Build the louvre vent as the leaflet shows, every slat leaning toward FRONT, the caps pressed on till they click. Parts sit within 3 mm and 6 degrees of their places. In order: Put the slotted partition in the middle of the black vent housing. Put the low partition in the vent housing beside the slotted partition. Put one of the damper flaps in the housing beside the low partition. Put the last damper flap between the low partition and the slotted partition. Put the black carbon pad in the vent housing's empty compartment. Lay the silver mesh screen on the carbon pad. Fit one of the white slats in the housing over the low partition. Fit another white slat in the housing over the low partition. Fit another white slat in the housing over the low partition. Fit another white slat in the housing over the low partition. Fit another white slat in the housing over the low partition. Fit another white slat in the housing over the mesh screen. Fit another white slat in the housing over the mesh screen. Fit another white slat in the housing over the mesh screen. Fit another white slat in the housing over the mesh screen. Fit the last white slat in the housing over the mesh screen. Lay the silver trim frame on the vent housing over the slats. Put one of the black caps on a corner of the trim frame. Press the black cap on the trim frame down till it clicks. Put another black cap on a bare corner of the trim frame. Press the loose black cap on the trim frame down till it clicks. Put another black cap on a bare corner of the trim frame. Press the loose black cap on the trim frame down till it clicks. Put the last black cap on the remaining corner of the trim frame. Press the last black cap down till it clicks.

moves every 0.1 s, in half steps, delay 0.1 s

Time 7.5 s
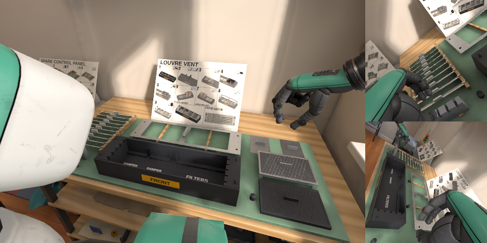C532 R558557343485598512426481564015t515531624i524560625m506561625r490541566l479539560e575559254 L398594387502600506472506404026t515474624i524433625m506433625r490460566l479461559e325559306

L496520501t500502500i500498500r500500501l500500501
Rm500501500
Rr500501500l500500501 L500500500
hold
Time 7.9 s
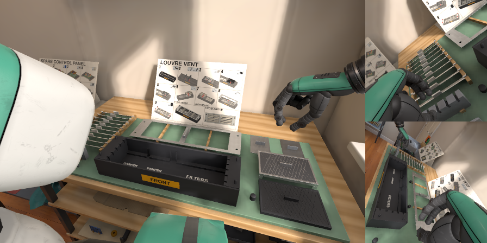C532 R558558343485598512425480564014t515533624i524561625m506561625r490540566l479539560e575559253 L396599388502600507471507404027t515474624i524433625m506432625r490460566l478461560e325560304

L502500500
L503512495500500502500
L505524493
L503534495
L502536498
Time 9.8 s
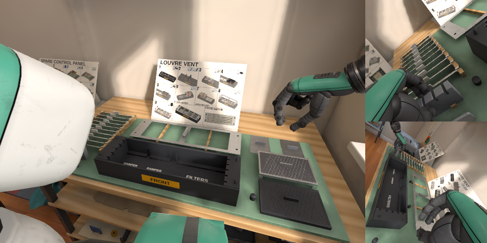C532 R558558343485598512425480564014t515533624i524561625m506561625r490541566l479539560e575559253 L397610387501600507471507405015t515469624i524439625m506439625r490460566l478461560e325562304

Li500503500m501500500
Lt500491498i499503499m500503498r500500499l501500499
Lt501481494i499505497m500507496r500500497l501500497
Lt502476491i498509496m499510495
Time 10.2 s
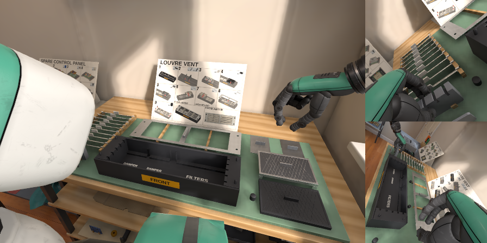C532 R558558343485598512425480564014t515533624i524561625m506561625r490541566l479539560e575559253 L397610387501600507471507405014t515470624i524442626m506441625r490460566l479461559e325562304

Lt502478492i498510496r500500497l501500497
Lm499511495r500500497l501500498
L500496500l501500498
L500490500r500500497l500500498
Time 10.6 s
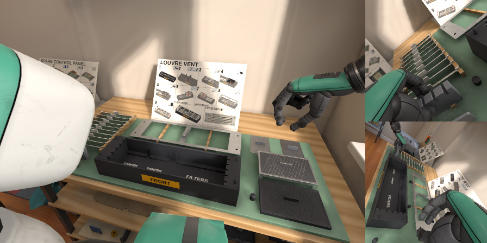C532 R558558343485598512425480564014t515533624i524561625m506561625r490541566l479539560e575559253 L397610387501600507471507405011t515467624i523441625m506441625r490460562l479461556e325562304

L500478500
L500460498500504502500r500499497l500500498
L500442498500512502500
L504428497500522500500
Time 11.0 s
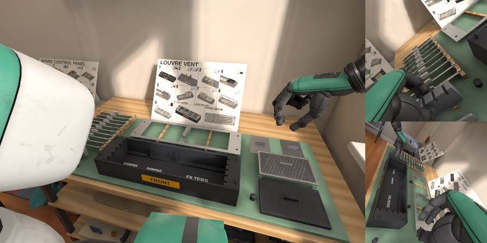C532 R558558343485598512425481564014t515533624i524561625m506561625r490541566l479539560e575559253 L397605387501600507470507405011t515467624i523441625m506441625r490460559l479461554e325561304

L508418497502532500500r500499498l500499499
L525424492502536500500e504480512
L548440485502536500500e509478523
R500500500 L570462482502536500500r499498499l500499499e517482534
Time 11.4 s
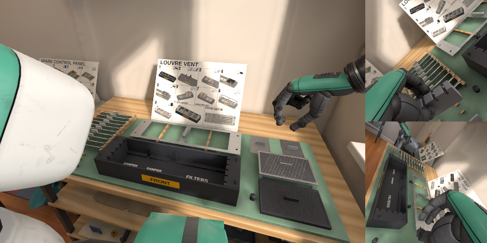C532 R558558343485598512425480564014t515533624i524561625m506561625r490541566l479539560e575559253 L399590386502600507451507413011t515467624i523441625m506441625r490459557l478460552e325558305

L580484478500538502500e518488538
L584494478500538502500
L584498478502536500500
L584500478502536500500
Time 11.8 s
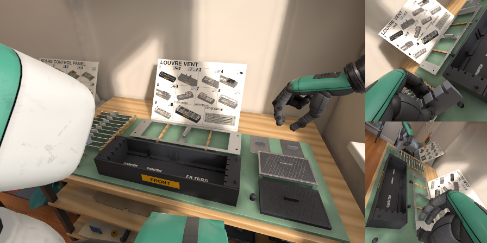C532 R558558343485598512425480564014t515533624i524561625m506561625r490541566l479539560e575559253 L415585382503600507429507430011t515467624i523441625m506441625r490457556l478459551e329555313

L584500478502536500500
L584500478500536500500e537486547
L583498476500536500500
L584498478502536500500
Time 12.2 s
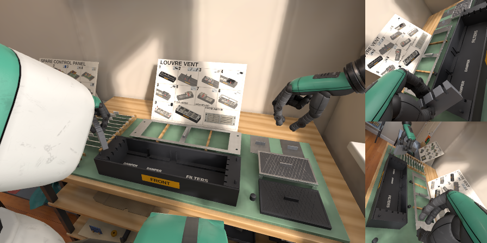C532 R558558343485598512425481564014t515533624i524561625m506561625r490541566l479539560e575559254 L433585377504600507413507452011t515467624i523441625m506441625r490457556l478459551e337553323

L586498477502536500500
L584500478502536500500
L583498476502536500500e561496546
L583500476502536498500e563496541
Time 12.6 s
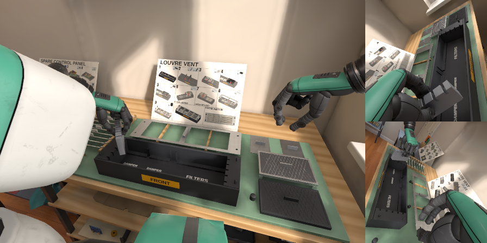C532 R558558343485598512425481564014t515533624i524561625m506561625r490541566l479539560e575559254 L452585372506600507403507477011t515467624i523441625m506442625r490457556l478459551e348552334

L584500478502536498500e569498540
L584500478502536500500e575504540
L582498478502536500500e578506535
L578500478502534500500e579504529
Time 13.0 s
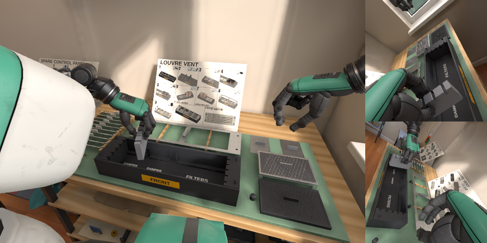C532 R558558343485598512425481564014t515533624i524561625m506561625r490541566l479539560e575559254 L470585367508600506400507504011t515467624i523441625m506442625r490457556l478459551e364552343

L568502480502530500500e572506522
L550510484500524500500e553510514
L529516492500514500500
L514518496500506500500
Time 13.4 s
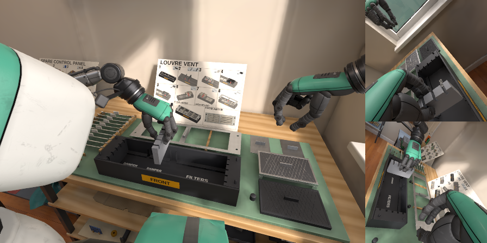C532 R558558343485598512425480564014t515533624i524561625m506561625r490541566l479539560e575559253 L484586363508600505404507527011t515467624i523441625m506442625r490457556l478459551e379553348

L504508499
hold
hold
hold
